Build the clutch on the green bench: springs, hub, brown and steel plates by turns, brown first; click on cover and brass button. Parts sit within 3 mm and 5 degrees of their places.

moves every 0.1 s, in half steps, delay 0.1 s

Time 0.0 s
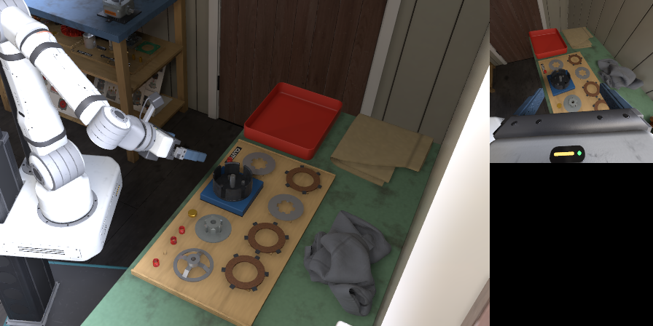C543 R474719492563562547568486428110e372655525

hold
B497500501
B489500502
B477500504
B466500507
B458499510
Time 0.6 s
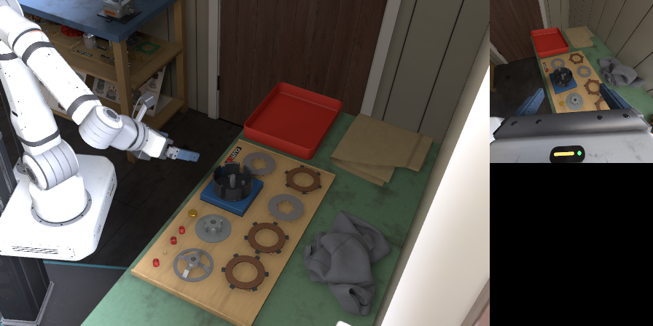C543 R468719493563562547568486428110e368655526

B453499513
B449499514
B449499514
B452499513
B459499512
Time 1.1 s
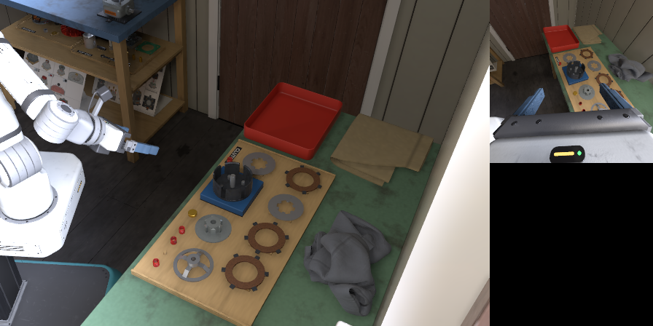C543 R444719497562562549570486430110e344655527

B468499509
B479498506
B490498503
hold
hold
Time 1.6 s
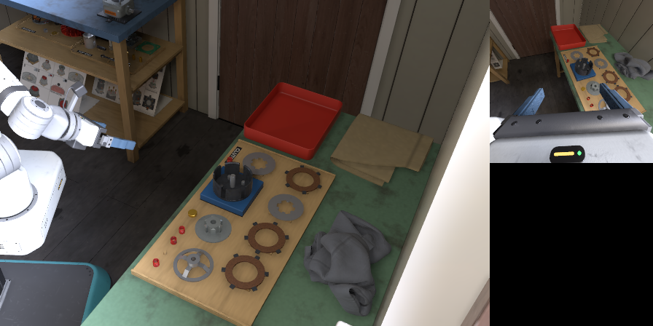C543 R432719500561562550571486431110e329655528

hold
hold
hold
R520524490499510506460 B500500500
R541548479499518513460
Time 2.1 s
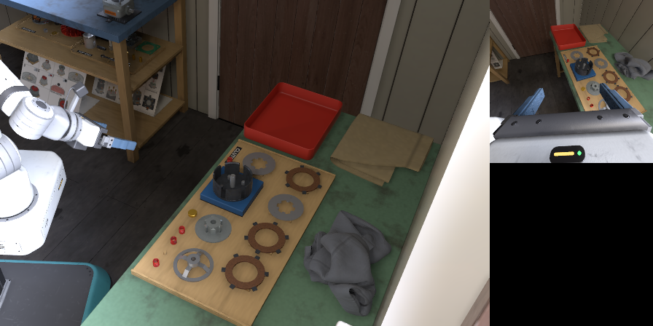C543 R433719499561562550571486431110e329655528

R557568472498526519460
R564574468498528519500
R566576467495530520460
R566576467495530520460
R564576468497532521460
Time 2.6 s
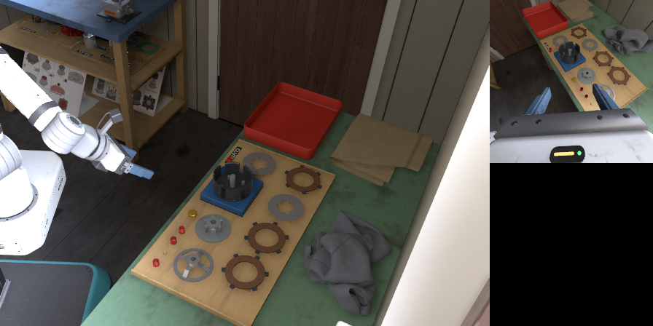C543 R448737492559573534555495417078e341653517

R562576467498530519460
R558572470496528518466
R552566474495524515500
R535556481498518510500
R524544487499512506500
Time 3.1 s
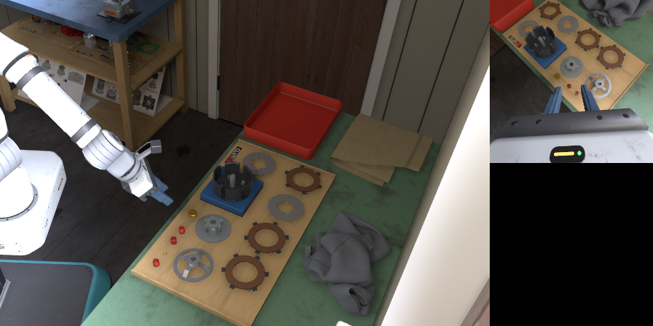C543 R462756484553583519535499406033e360655507

R512524493500508504500
R505510498
hold
hold
hold
R496536498
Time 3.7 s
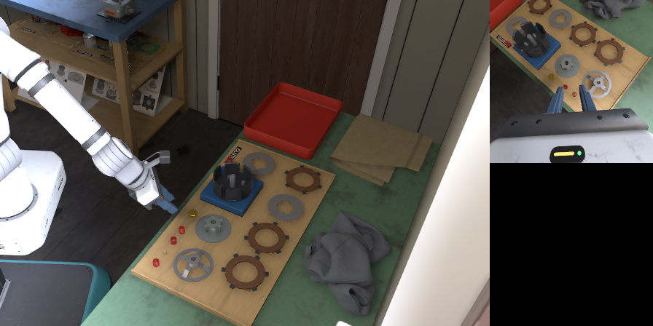C543 R465761483552584517530500405030e366656505

R494572499
R495596497
R494592499498502499500
R494578499
R496558500
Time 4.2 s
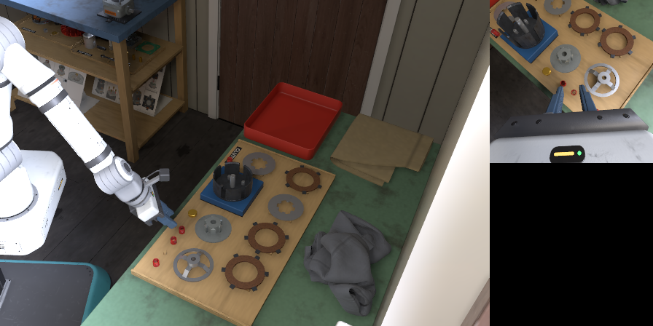C543 R464777483552584516530500405030e376659500

R498534499
R498516499
hold
hold
hold
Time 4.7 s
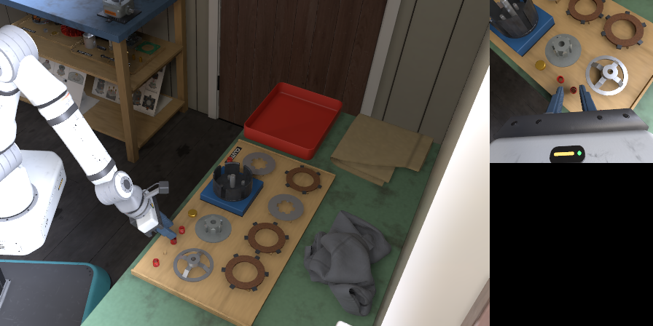C543 R463785483552584516530500404030e382662498

R507516499
R512530497501500503500
R512540497
R505534498
R500524500
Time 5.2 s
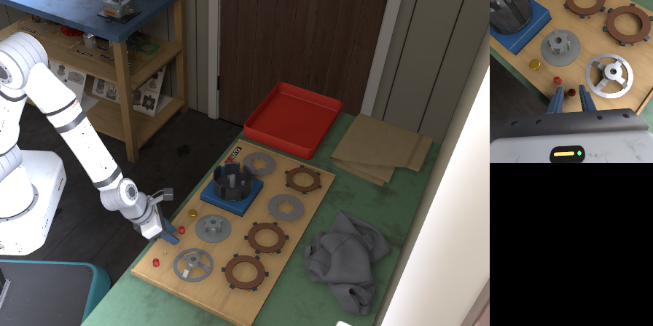C543 R465791482551584516530501404030e387665496

R500516500
R500508500
hold
hold
R500498500500500500496
hold
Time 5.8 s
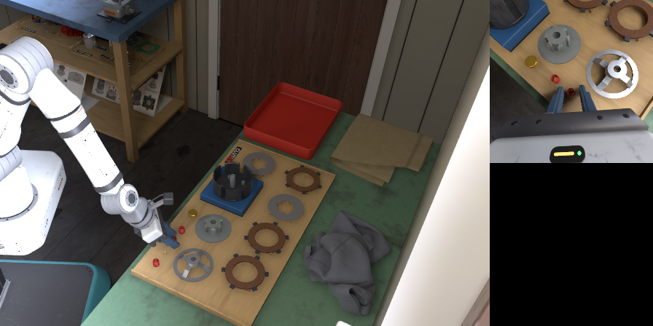C543 R465794482551584516530500404030e390666494

hold
R500500500500500500496
hold
R500500500500500500496
hold
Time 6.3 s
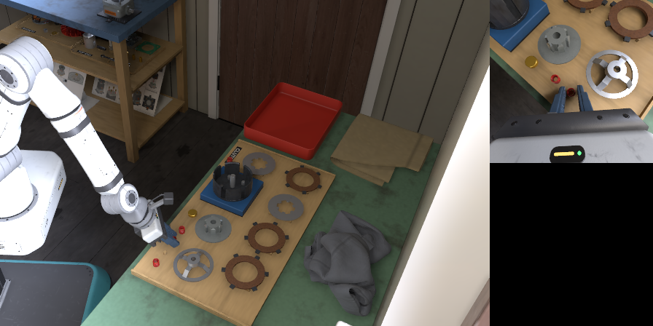C543 R465794482551584516530500404022e390666494

R500500500500500500496
hold
R499500502500500500496
hold
R500500500500498500496
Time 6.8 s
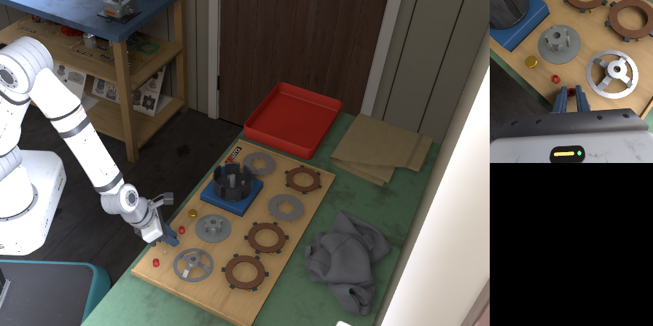C543 R465794482552584516529500404016e390666494

hold
hold
hold
R500482500500502500505
R501464503
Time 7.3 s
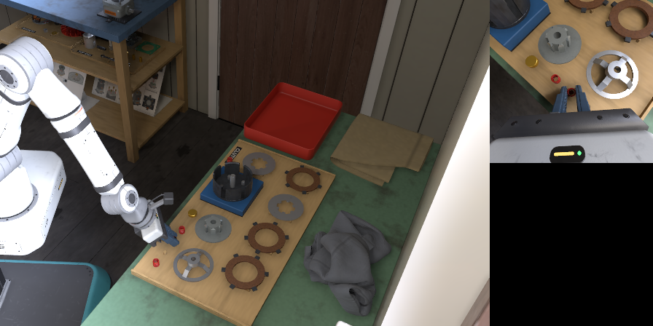C543 R465794482551584517530500405016e390666494

R509444513
R523438526
R544440547
R560448566
R571458580501500498500
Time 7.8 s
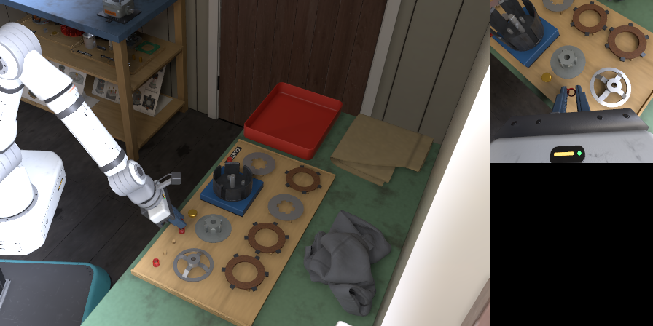C543 R471781489551584516530500404016e383662500

R574464583
R576466584
R576466584
R576466584
R576468584
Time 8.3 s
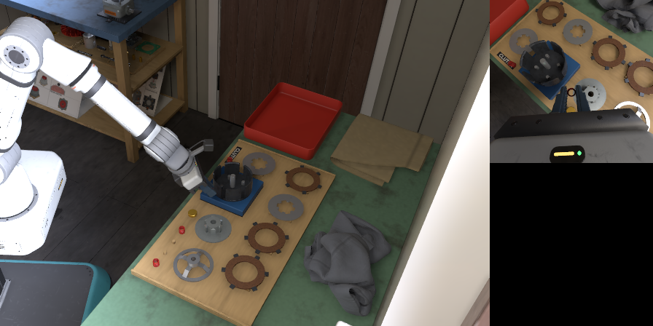C543 R490772510551584516530500405016e388663509

R574472583
R571480580
R563502569
R549528556503498499500
R530542534
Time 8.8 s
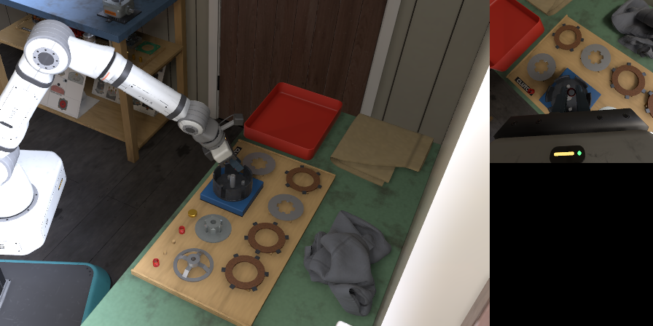C543 R508768529551584516530500404016e398669517

R515540516
R505524504
R500510500
R498502499
hold
